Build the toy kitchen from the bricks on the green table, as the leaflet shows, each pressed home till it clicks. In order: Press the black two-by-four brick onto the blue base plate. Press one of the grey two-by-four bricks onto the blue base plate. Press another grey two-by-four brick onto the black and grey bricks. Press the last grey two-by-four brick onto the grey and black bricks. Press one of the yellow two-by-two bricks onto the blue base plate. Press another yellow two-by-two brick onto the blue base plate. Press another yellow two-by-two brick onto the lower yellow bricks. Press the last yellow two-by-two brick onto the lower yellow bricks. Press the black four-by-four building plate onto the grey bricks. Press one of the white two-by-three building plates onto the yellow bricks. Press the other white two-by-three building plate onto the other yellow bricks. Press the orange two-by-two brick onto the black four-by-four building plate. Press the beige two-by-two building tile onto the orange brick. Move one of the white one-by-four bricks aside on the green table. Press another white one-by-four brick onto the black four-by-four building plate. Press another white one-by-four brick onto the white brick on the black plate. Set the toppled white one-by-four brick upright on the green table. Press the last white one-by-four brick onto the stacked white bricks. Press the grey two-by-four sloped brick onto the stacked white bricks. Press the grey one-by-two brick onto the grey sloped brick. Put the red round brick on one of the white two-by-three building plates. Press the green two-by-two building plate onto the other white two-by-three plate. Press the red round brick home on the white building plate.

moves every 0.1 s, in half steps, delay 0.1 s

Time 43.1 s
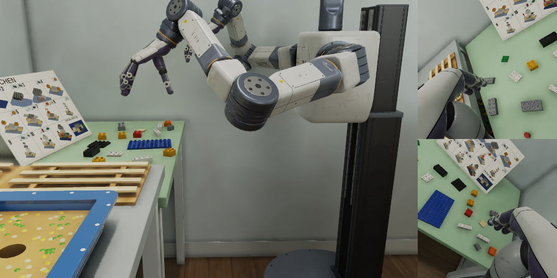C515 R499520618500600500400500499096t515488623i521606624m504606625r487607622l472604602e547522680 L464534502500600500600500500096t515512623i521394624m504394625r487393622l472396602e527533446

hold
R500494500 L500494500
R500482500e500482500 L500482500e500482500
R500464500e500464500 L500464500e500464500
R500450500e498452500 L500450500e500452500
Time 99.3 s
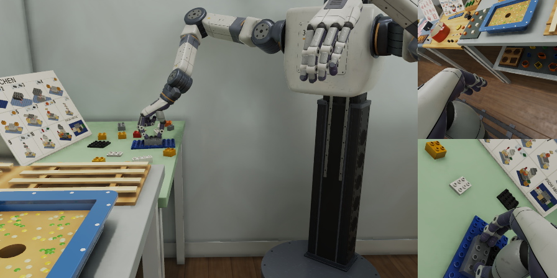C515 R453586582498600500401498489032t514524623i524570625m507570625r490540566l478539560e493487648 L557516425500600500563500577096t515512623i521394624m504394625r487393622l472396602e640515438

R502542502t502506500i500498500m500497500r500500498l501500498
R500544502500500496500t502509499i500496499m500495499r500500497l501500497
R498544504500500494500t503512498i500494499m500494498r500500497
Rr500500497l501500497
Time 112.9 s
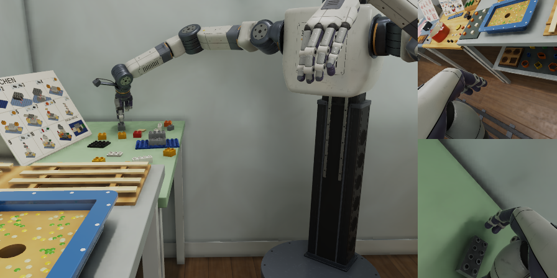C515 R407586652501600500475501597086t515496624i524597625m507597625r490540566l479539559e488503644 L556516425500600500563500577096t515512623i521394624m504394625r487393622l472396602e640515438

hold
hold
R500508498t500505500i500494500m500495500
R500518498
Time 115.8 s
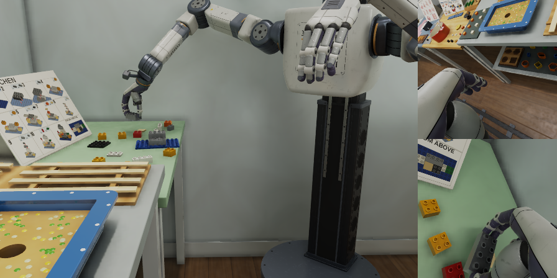C515 R431573618500600501417500556058t515509624i524582625m506583625r490542557l478541551e499473650 L556516425500600500563500577096t515512623i521394624m504394625r487393622l472396602e640515438

R562494410500440500500
R564496408498442498500
R564502406498444498500
R564504408498450500500
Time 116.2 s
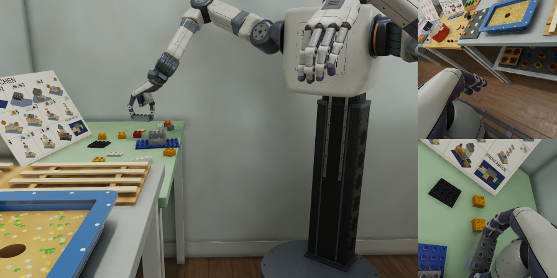C515 R445572598500600501401500514058t515509624i524582625m506583625r490543556l478542551e501471650 L556516425500600500563500577096t515512623i521394624m504394625r487393622l472396602e640515438

R560516414500456500500
R553532425500466500500
R537546446500476498500
R518550471
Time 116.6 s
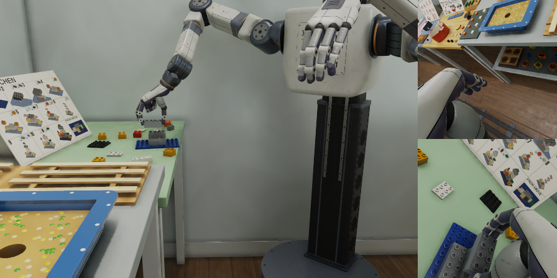C515 R455576584500600501400500490058t515509624i524582625m506583625r490543556l478542551e496478649 L556516425500600500563500577096t515512623i521394624m504394625r487393622l472396602e640515438

R504540492
hold
R500506502
hold
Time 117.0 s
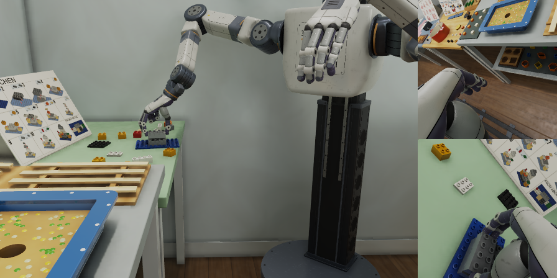C515 R456583582500600501401500487058t515509624i524582625m506583625r490543556l478542551e494483649 L556516425500600500563500577096t515512623i521394624m504394625r487393622l472396602e640515438

hold
R500504504498500500500
R502506506496500500500
R502508506496500500500
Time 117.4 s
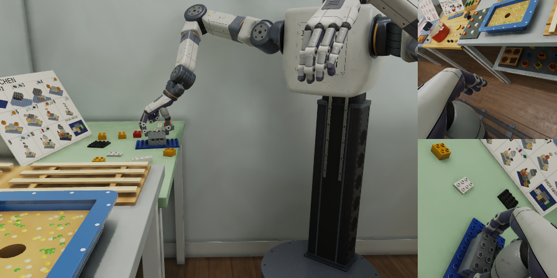C515 R456583582500600500401500487058t515509624i524582625m506583625r490543556l478542551e495482649 L556516425500600500563500577096t515512623i521394624m504394625r487393622l472396602e640515438

R500508502
hold
hold
hold
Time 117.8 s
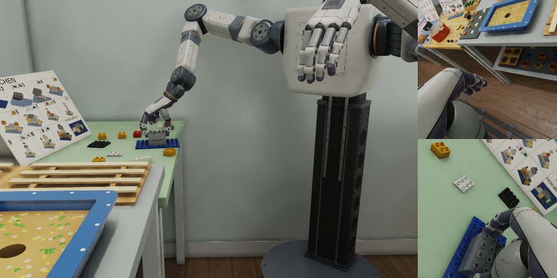C515 R456584583500600499401500487058t515509624i524582625m506582625r490543556l478542551e494483649 L556516425500600500563500577096t515512623i521394624m504394625r487393622l472396602e640515438

R500506500t502534493i499482497m499484496
R500512500t503540491i499479497m499481496
R500516500t503541490i498478496m499481495
R500522502
R500526502
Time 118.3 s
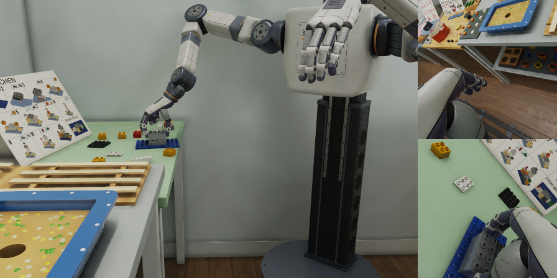C515 R456585583500600499401499487057t514509624i523581625m506582625r490543556l478542551e494483649 L557516425500600500563500577096t515512623i521394624m504394625r487393622l472396602e640515438

R500530502
R500530502
R500532502
R500534502
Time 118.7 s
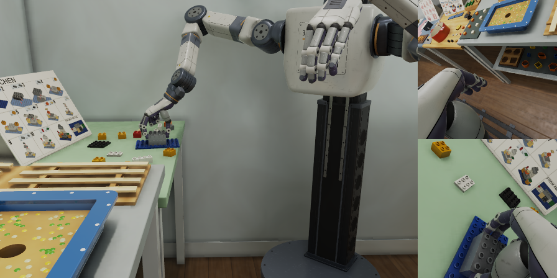C515 R456586583499600499401499487057t514509624i523581625m505581624r490543556l478542551e494485648 L557516425500600500563500577096t515512623i521394624m504394625r487393622l472396602e640515438

R502536502
hold
hold
hold
R498506502500500498500
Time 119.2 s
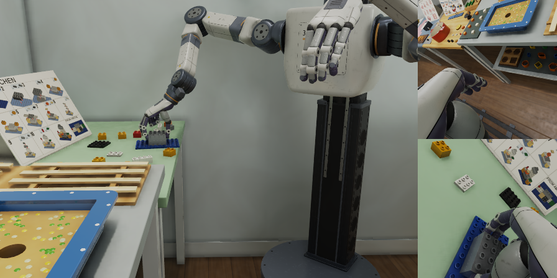C515 R456586582499600499401499487057t514508624i523580625m505580624r490543556l478542551e493485648 L557516425500600500563500577096t515512623i521394624m504394625r487393622l472396602e640515438

R500508502500500496500
R490510501
R480510499
R466510498
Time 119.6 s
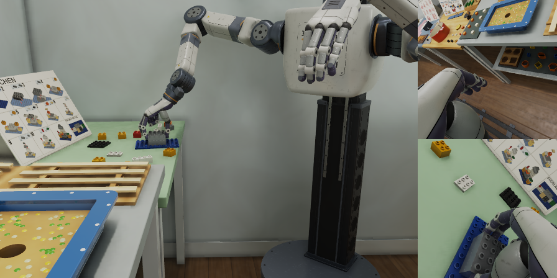C515 R454586582500600499401500487057t514508624i523580625m505580624r490543556l478542551e494485648 L557516425500600500563500577096t515512623i521394624m504394625r487393622l472396602e640515438

R462510496
R466510498
R476510498
R486510499
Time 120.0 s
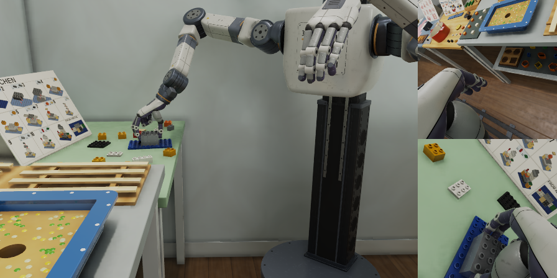C515 R448586582500600499401500487057t514508624i523580625m505580624r490543556l478542551e493487648 L556516425500600500563500577096t515512623i521394624m504394625r487393622l472396602e640515438

hold
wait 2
R500508500t503533495i499486498m500487498
R500506500t501511500i500495500m500495500
R500504500t500499500i500501500m500501500
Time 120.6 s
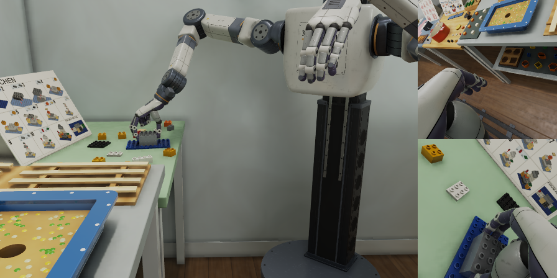C515 R448586582500600499401500487058t514507624i523580625m505581624r490543556l478542551e493487648 L556516425500600500563500577096t515512623i521394624m504394625r487393622l472396602e640515438

Rt500497500i500503500m500503500
R502502500t500496500i500505500m500505500
R500496502t501492499i500512500m500512500r500498503l500498504
R496476504t501495500i500509500m501509501r500497504l500499503
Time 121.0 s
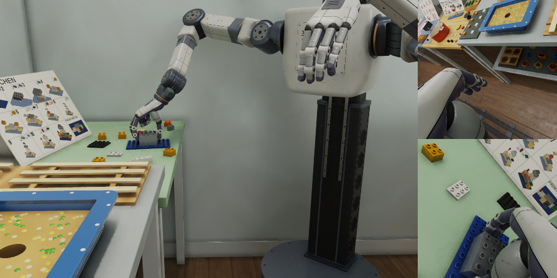C515 R448586582500600499401500487070t514502624i523587625m506587624r490543557l478541551e493487648 L556516425500600500563500577096t515512623i521394624m504394625r487393622l472396602e640515438

R486458507t501499500m501505501r500499505l501498506
R456454523500498500500r500499503l501500503
R425464541500496500500l500500503
R406478554500496500500t500501500r500500502l500500502
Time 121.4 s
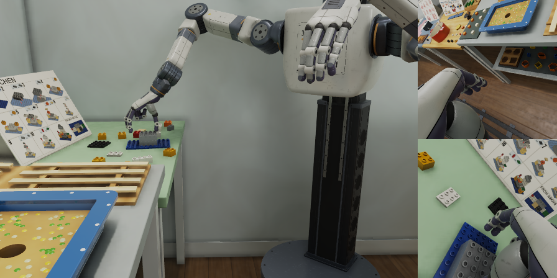C515 R440578586500600499401500486077t515500624i523592625m506592625r490540562l478540557e495480649 L556516425500600500563500577096t515512623i521394624m504394625r487393622l472396602e640515438

R402490556500496500500r500500502
R400496558502494502500r500500502
R402502558502494502500r500500502l501500501
R404506556500494500500r500500502
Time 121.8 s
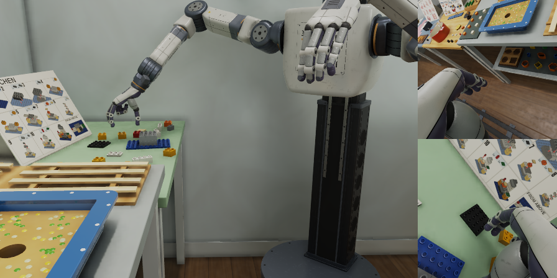C515 R420577597500600500402500482076t515501624i523592625m506592625r490540564l478540558e494480647 L556516425500600500563500577096t515512623i521394624m504394625r487393622l472396602e640515438

R404514556500494500500r500500502
R406522554l500499501
R417532547502496502500
R442538532
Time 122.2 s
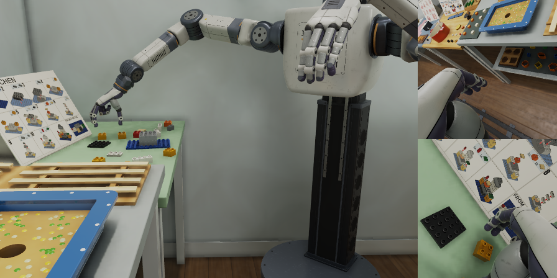C515 R400582608500600500402500479076t515501624i523592625m506592625r490540566l479539560e490492645 L556516425500600500563500577096t515512623i521394624m504394625r487393622l472396602e640515438

R467540518
R488526507
hold
hold
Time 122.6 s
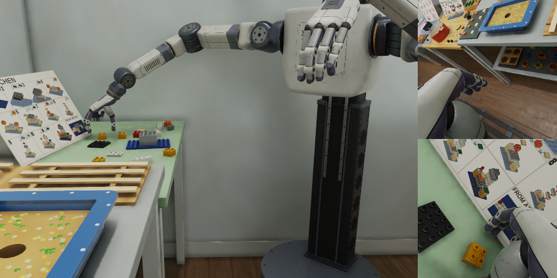C515 R397586610500600500402500479076t515501624i523592625m506592625r490540566l479539560e488500644 L556516425500600500563500577096t515512623i521394624m504394625r487393622l472396602e640515438

hold
hold
R500510498t500507500i501494500m500495500
R500518498500498500500
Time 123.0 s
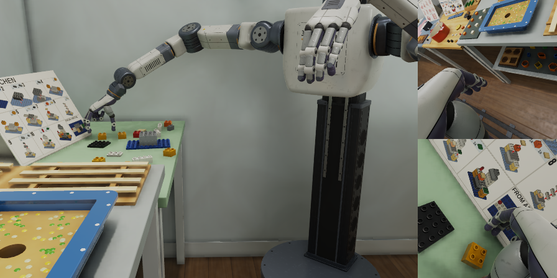C515 R397587610500600500402500479074t515502624i523591625m506591625r490540566l479539560e488501644 L556516425500600500563500577096t515512623i521394624m504394625r487393622l472396602e640515438

R500522498t500506500i500494500m500495500
R500520500t500506500i500494500m500495500
R500518500t500505500i500494500m500495500
R502514500t500505500i500495500m500495500
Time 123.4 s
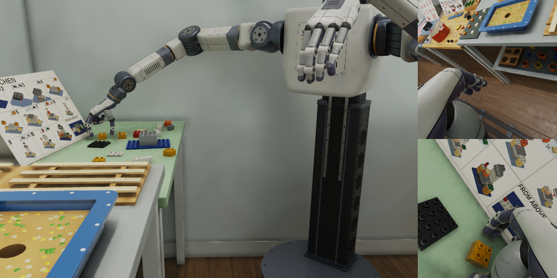C515 R397591610500600500402500478058t515511624i524582625m506584625r490540566l479539560e488504644 L556516425500600500563500577096t515512623i521394624m504394625r487393622l472396602e640515438

Rt500505500i500495500m500495500
R500502500t500504500i500495500m500495500
Rt500504500i500495500m500495500
Rt500504500i500495500m500495500
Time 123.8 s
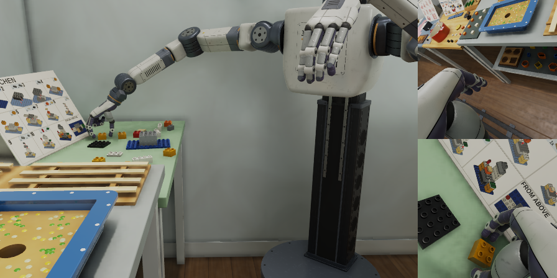C515 R398592610500600500402500478047t515516624i524576625m506578625r490540566l479539560e488505644 L556516425500600500563500577096t515512623i521394624m504394625r487393622l472396602e640515438

Rt500504500i500496500m500495500
Rt500504500i500496500m500495500
Rt500504500i500496500m500495500
Ri500496500m500495500
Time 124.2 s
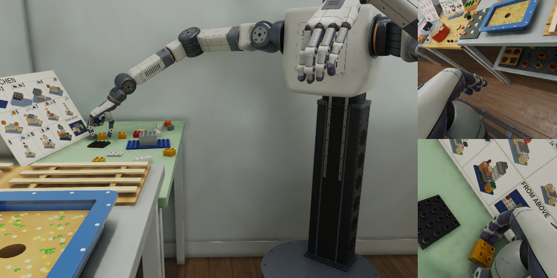C515 R398592610500600500402500478035t515521624i524570625m506571625r490540566l479539560e488505644 L556516425500600500563500577096t515512623i521394624m504394625r487393622l472396602e640515438

Rt500504500i500496500m500495500
Ri500496500m500495500
Rt500504500i500496500m500495500
Rt500499500i500496500m500500499
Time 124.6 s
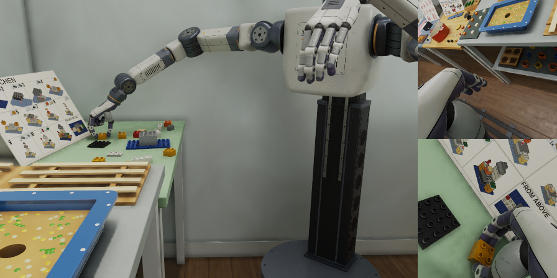C515 R397592610500600500402500478029t515522624i524567625m506566626r490540566l479539560e488505644 L556516425500600500563500577096t515512623i521394624m504394625r487393622l472396602e640515438

Rt500507499i499498500m500497499l500500499
Rt501516496i499495498m500494497r500500497l501500498
Rt502523494i499492498m499490497l501500497
Ri499491497m499490496r500500497
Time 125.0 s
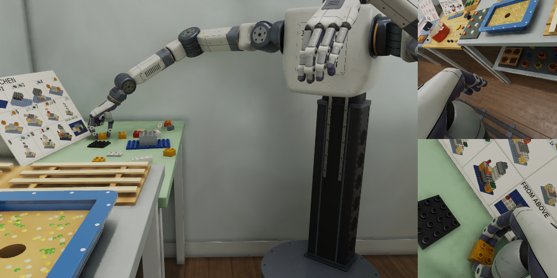C515 R397592610500600500402500478027t515525624i524566625m506566625r490540563l479539557e488505644 L556516425500600500563500577096t515512623i521394624m504394625r487393622l472396602e640515438

Ri499490497m499489496r500500497l501500497
R504488500500498500500r500500497
R508464499500492500500r500500497l500501498
R527440490500480500500r500500497l500500498
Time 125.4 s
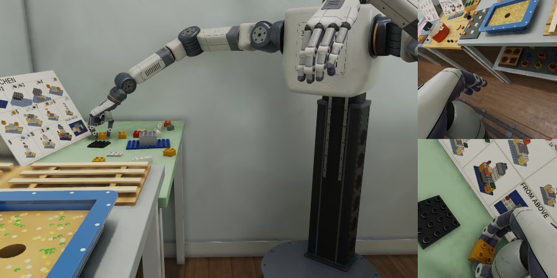C515 R398589610500600500403500476026t515525624i524566625m506566625r490540560l479539555e488501644 L556516425500600500563500577096t515512623i521394624m504394625r487393622l472396602e640515438

R555430479500466500500
R582432471500454500500r500501497l500501498
R594442470500446500500
R600456468498440500500
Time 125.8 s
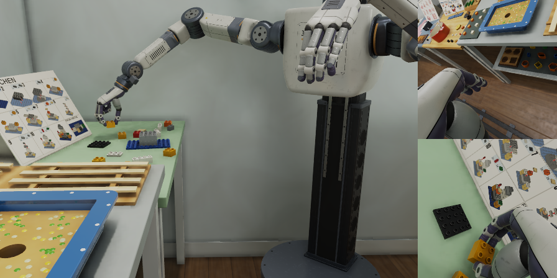C515 R412576605499600501414500450026t515524624i524566625m506566625r490541557l479540552e494482648 L556516425500600500563500577096t515512623i521394624m504394625r487393622l472396602e640515438

R600468466498436498500
R598476464498434498500t501521494r499501499l500501499
R598482464500434498500
R598488464500434498500
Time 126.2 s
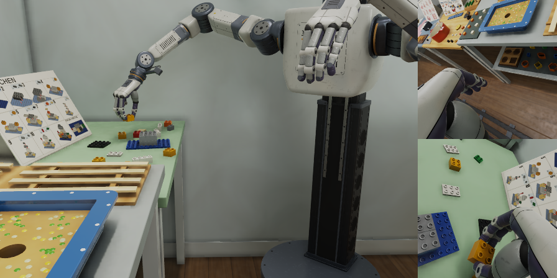C515 R432570599499600500443500418026t515525624i524566625m506566625r490542556l478541551e503481657 L556516425500600500563500577096t515512623i521394624m504394625r487393622l472396602e640515438

R600496464498434498500r500502499
R600508464498436500500
R602526464498436500500
R592546466500440498500
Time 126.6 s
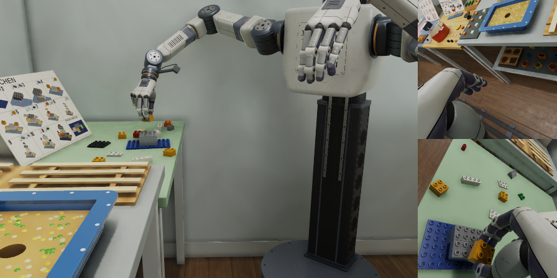C515 R454573591499600499489499401026t515525624i524566625m506566625r490543556l478541551e508483661 L556516425500600500563500577096t515512623i521394624m504394625r487393622l472396602e640515438

R576566473500448498500
R553574481500460498500
R529568490500474500500
R510546495500486500500
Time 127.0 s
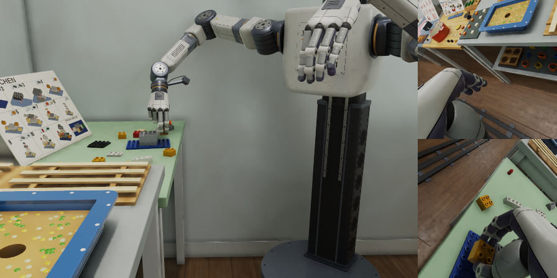C515 R464586588499600499513500401026t515525624i524566625m506566625r490543556l478541551e503489659 L556516425500600500563500577096t515512623i521394624m504394625r487393622l472396602e640515438

R502522498
hold
hold
R500504500
R500508498498500502500
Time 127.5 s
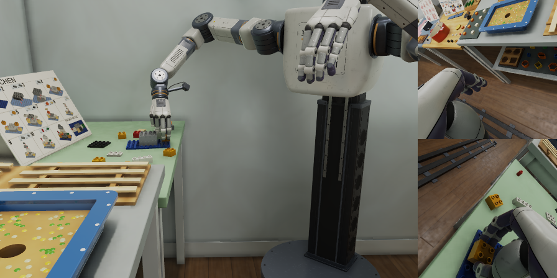C515 R464588588499600499515500401026t515525624i524566625m506566625r490543556l478541551e502490658 L556516425500600500563500577096t515512623i521394624m504394625r487393622l472396602e640515438

R500510498
R500508500
R500506500
hold
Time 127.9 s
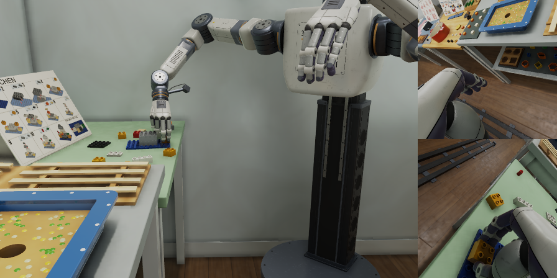C515 R464589588498600498515499401026t515524624i524566625m506566625r490543556l478541551e501491657 L556516425500600500563500577096t515512623i521394624m504394625r487393622l472396602e640515438

hold
Rt502525493i498488497m500488496
R500508500t502529490i498486496m500486494
R500514500t503530490m500485494
R500516502
R500518502
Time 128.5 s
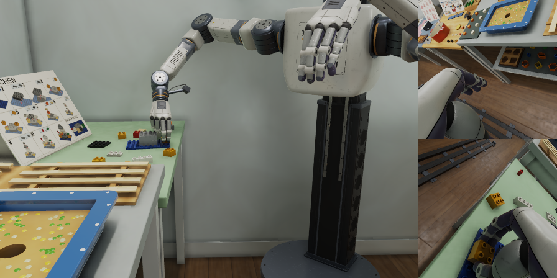C515 R464590588498600498514499401026t515525624i523565625m507565625r490543556l478541551e501491657 L556516425500600500563500577096t515512623i521394624m504394625r487393622l472396602e640515438

hold
R500516500
R500518500
R500520500
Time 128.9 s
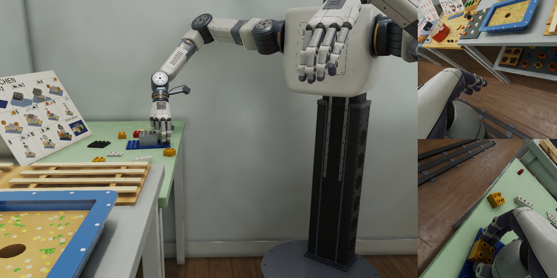C515 R464591588498600498514499401026t515525624i524565625m507565625r490543556l478541551e501492657 L557516425500600500563500577096t515512623i521394624m504394625r487393622l472396602e640515438

hold
hold
R498504502t501516496i499493498m499493498
R500504502t500501500i500500501m500499500
Rt500498500i500502500m500502500
